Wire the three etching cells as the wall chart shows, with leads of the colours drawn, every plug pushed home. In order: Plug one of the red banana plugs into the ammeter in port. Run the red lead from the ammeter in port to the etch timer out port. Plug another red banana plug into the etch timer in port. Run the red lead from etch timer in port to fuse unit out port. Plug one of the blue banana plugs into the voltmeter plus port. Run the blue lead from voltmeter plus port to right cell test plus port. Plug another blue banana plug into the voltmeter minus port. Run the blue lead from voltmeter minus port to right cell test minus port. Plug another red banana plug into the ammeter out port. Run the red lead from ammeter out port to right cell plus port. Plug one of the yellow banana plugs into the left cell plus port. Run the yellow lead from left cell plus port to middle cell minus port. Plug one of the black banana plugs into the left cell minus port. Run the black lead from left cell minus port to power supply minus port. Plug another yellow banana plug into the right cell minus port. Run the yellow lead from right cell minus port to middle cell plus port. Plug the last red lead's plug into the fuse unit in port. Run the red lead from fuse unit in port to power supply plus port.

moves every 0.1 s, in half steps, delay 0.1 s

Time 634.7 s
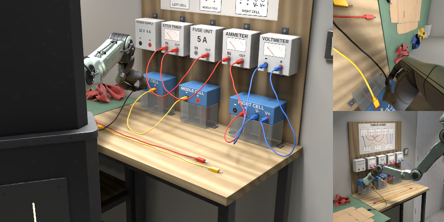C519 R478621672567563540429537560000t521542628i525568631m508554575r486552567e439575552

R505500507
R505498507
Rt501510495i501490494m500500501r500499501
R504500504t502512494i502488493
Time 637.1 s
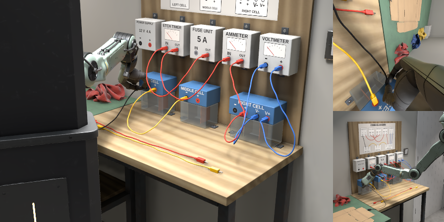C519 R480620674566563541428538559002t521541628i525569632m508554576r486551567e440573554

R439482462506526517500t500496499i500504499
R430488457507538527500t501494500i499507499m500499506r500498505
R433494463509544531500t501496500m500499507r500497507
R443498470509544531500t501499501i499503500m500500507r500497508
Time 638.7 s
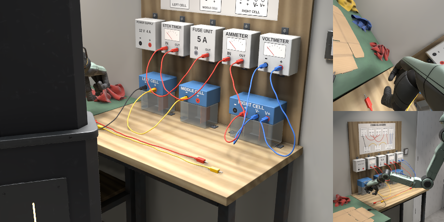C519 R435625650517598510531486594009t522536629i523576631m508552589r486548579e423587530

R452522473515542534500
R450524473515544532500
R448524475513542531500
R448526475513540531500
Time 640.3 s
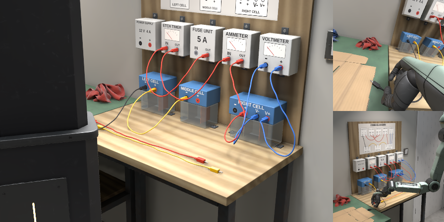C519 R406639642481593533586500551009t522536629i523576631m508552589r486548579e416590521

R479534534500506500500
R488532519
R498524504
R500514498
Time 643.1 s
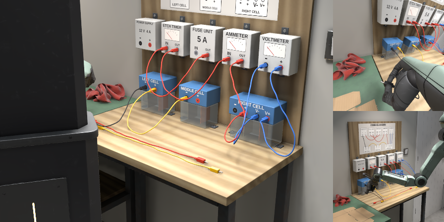C519 R421614658488590541599513501000t522542628i525568631m508554575r486552567e413578548

R578436524505550515500t503516492i501483489
R580436526505548515500t503518491i502482489
R579436530503546514500
R581436530503544514500
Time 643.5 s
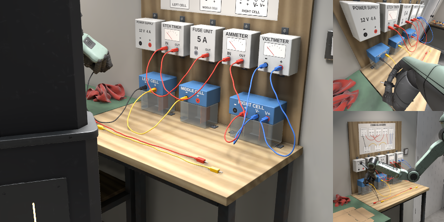C519 R438599664494587548591525466000t522542628i526568631m508554575r486552568e418569562

R583440534503542514500
R581446538501538512500
R572454539501530510500
R561466538501520508500
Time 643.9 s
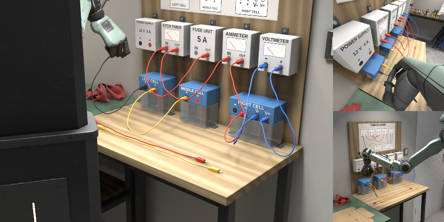C519 R457586672501586550572534439000t522542628i526568631m508554575r486552568e427553577

R545480533502512504500
R532490525
R516496518500502500500
hold
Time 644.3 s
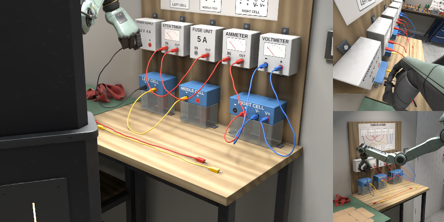C519 R468581679503586550563538432000t522542628i526568631m508554575r486552568e433540585

Rt504516492i502483489
R500500498t503512495i501487493m500501499r500500499
Rt503508497i500491495
R502500502
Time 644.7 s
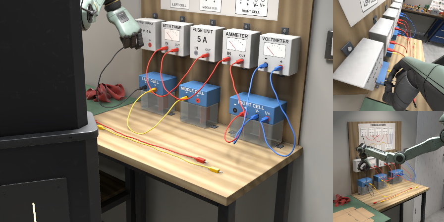C519 R468581680503586550563538432000t522542628i526568631m508554575r486552567e434538586

R502500504m500500501
R504500504498502502500
R506500505
R505500507500502500500
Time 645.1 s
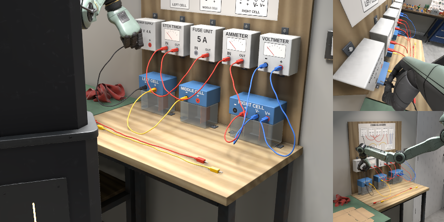C519 R469581681503587550562537431000t523542629i524568631m508555575r486552567e434536587

R505500507500502500500
R503500506
R504500504
R506500505
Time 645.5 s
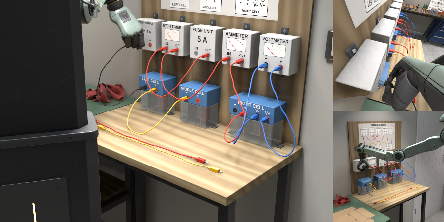C519 R470581682503587549561537430000t523542629i524568631m508555576r486552567e435533589

R505498507
R505498507
R507500507t502510495i502489494m500499500r500500501
R509502509t503512495i503488493
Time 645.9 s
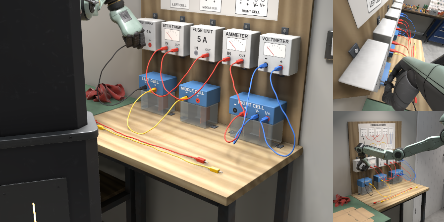C519 R471581683503587549561537430000t523542629i524568631m508555576r486552567e435531590

R511502511t503514494i503486492
R511500511t503516492i503484490
Rt503514493i501485491
Rt503515492i501484490
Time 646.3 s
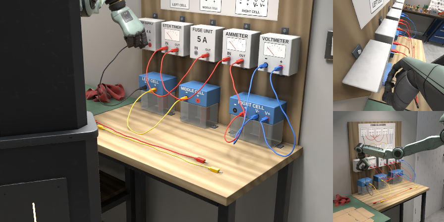C519 R472581685503587549561537430000t523542628i526567631m508554576r486552568e436528591

Rt504517491i503483489
Rt504516492i503484490
Rt504517492i502483489
Rt504518491i502482488
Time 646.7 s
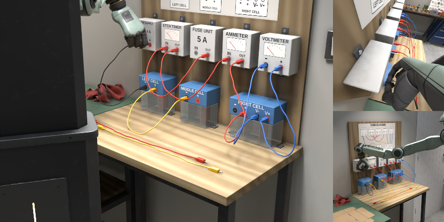C519 R472581685503587549561537430000t523542628i527567631m508554576r486552568e436528591

Rt504516492i503484490
Rt504517491i504483489
hold
hold
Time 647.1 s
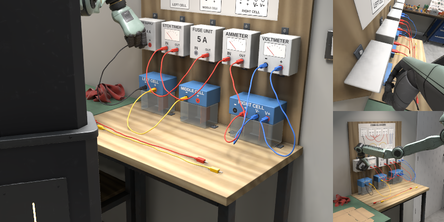C519 R472581685503587550561537430000t523542629i524567631m508554576r486552568e436528591

Rt504518490
hold
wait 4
R502500502t505521488i505480486
R504500502t505527484i506475482
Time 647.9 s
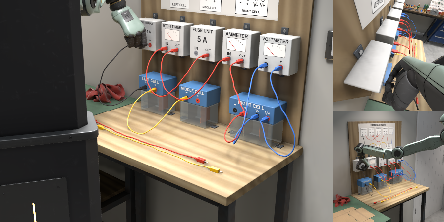C519 R472581685503587549561537430000t523542629i524567631m508554576r486552568e436528591

R506500505502498500500t505527483i506474481
R507500507502498498500t506528482i507473480
R509500509
R509500511502500498500
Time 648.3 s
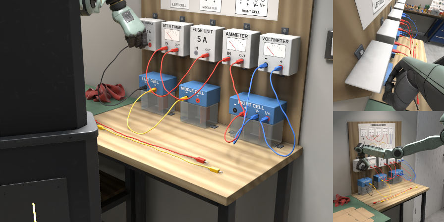C519 R473581685503587550562537431000t522542629i524568632m508554576r486552568e436528591

R513498513502498498500
R515498516502498498500
R515498516502498498500
R515498516504498498500t505527482
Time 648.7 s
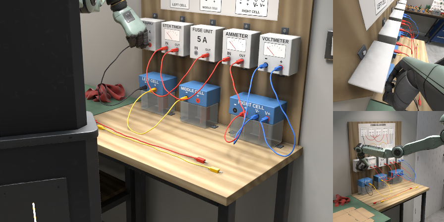C519 R474581686504586551563537432000t522542628i524568632m508554576r486552568e437526591

hold
hold
hold
hold
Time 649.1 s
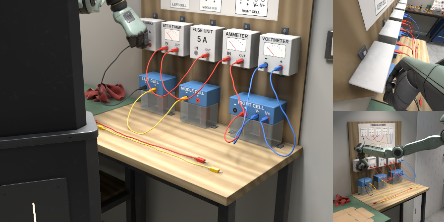C519 R474581687504585552564538433000t520543628i524568632m508554576r486552568e437527591

R509498509t505521488i505478485
R504500504t502507497i502492496
R502500502t500499500i500500499
R500498498500498500500i500501500
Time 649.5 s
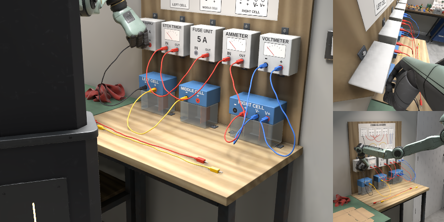C519 R474581687504585552564538433000t520543628i525568632m508554576r486552568e437528591

R500490484498496500500t500499500
R501482466496492498500t501499500i500501500
R504480456496488496500t500498499i499503500
R511486447494484495500t501495499i499508499m500499504r500498503
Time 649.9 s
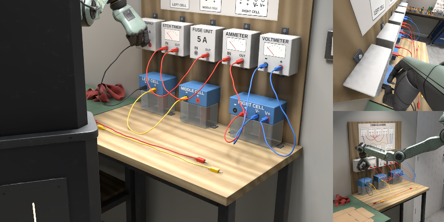C519 R474579682503586551567536435005t520538629i524570632m508554576r486552568e436535588

R520492440493480493500m500499507r500497507
R524494438493478493500t502498500i500504499m500500507r500497508
R527496432491472491500t501501500i500500499m500500507r500499507
R534500421487466489500t501502501m500500507r500500505
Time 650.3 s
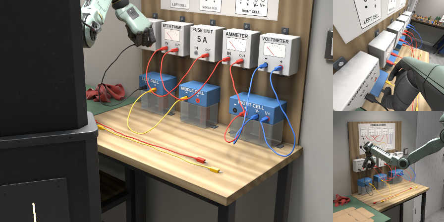C519 R478577669499588547578530445011t522535628i524577631m508553583r486549575e437550579

R539504411485462488500r500500503
R546508402483458486500
R551514394481454484500
R549522392477454484500r500500501
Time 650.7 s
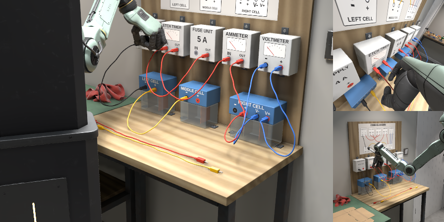C519 R487578648496593536594516470009t522537629i523576630m508553589r486549579e440565565

R547528394473456485500
R542534396471458485500
R542542398470458483500
R544548400468460483500
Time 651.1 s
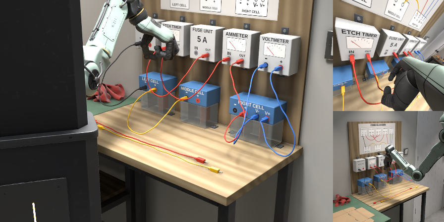C519 R498585623498599516600502502008t523537629i523576630m508553589r486549580e443577547

R544550404468462483500
R545554406468462481500m500500501
R547558408468462479500
R549562412466462479500
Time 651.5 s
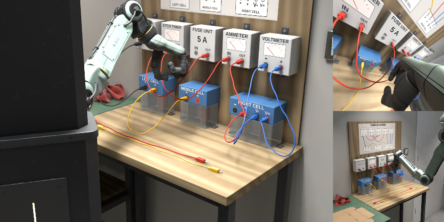C519 R508596601511599492594492532008t523537629i523576630m508553589r486549580e441586529

R549564414466464479500
R549566412468464477500
R547568410470462475500
R543566408470462475500
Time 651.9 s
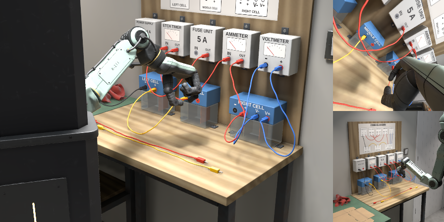C519 R521610580532591474579489560008t523537629i523576630m508553590r486549580e434591512

R542564406472462477500
R540562405474464477500
R537560407478468480500
R532554421482472482500
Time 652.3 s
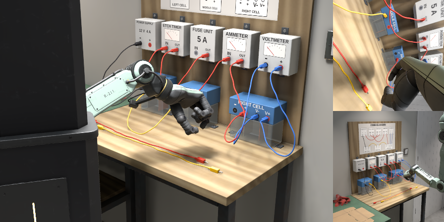C519 R531624559554578469558493581008t523537629i523576630m508553590r486549580e423593496

R527548434485480486500
R521538452491488491500
R517528468496492496500
R510516483
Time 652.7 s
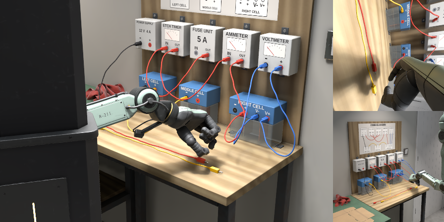C519 R537633546565570470545496589008t523537629i523576630m508553590r486549580e415592491

R503506494
hold
hold
R507516495498502500500
R513534489
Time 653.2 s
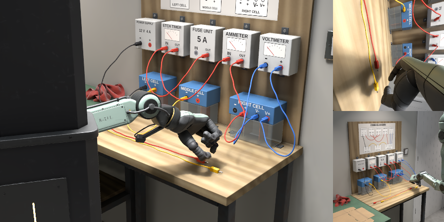C519 R538634545565570471545496589008t523537629i523576630m508553590r486549580e414592491

R511544489498502500500
R507544493
R502536496
R500524498
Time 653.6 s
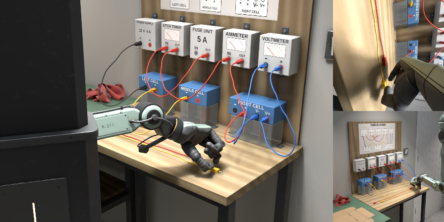C519 R540643543565569469546497589008t523537629i523576630m508553590r486549580e416592492

R500510500
hold
hold
Rt501502500i501497500
Rt501504500i501495500
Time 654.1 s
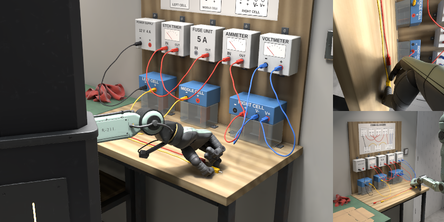C519 R540645542565569469546497589008t521537628i523576630m508553590r486549580e416592493

hold
R498506500500502500500i500495500
Ri500495500
Rt500502500
